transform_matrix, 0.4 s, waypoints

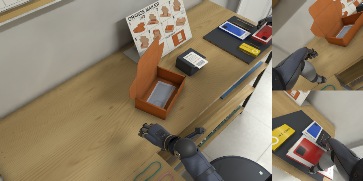R 210 -730 921, 1 0 -100, 95 -30 1, 90, tips 15 -6 125, 23 100 126, 6 99 125, -10 40 60, -21 40 54. L 507 265 965, 22 -11 -97, -88 41 -25, 84, tips 15 3 124, 21 -96 125, 4 -96 125, -13 -97 122, -28 -96 107. Base. Camera 348 742 1855, 29 -58 -76, -89 -45 0
right matrix: 0.297 0.955 0.012 0.210 0.955 -0.297 -0.004 -0.730 0.000 0.012 -1.000 0.921; gripper: 0.090; thumb: 0.015 -0.006 0.125; index: 0.023 0.100 0.126; middle: 0.006 0.099 0.125; ring: -0.010 0.040 0.060; little: -0.021 0.040 0.054
left matrix: -0.424 -0.877 0.223 0.507 -0.905 0.411 -0.108 0.265 0.003 -0.248 -0.969 0.965; gripper: 0.084; thumb: 0.015 0.003 0.124; index: 0.021 -0.096 0.125; middle: 0.004 -0.096 0.125; ring: -0.013 -0.097 0.122; little: -0.028 -0.096 0.107
base: 0.000 0.000 0.000

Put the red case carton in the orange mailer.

right matrix: 0.292 0.956 0.012 0.217 0.956 -0.292 -0.003 -0.721 0.000 0.013 -1.000 0.953; gripper: 0.075; thumb: 0.015 0.015 0.127; index: 0.023 0.092 0.128; middle: 0.006 0.085 0.125; ring: -0.010 0.041 0.057; little: -0.021 0.040 0.053
left thumb: 0.014 0.003 0.124; index: 0.021 -0.096 0.126; little: -0.028 -0.098 0.106
